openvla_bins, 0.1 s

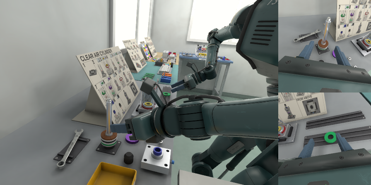R 197 -25 921, -86 39 33, 18 -36 91, 68. L -37 85 438, -68 18 71, 69 -17 70, 64. Base. Camera 1143, 7 -93 -37

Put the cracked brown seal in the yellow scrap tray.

126 132 132 128 128 128 159 125 136 139 129 110 116 148 128 128 128
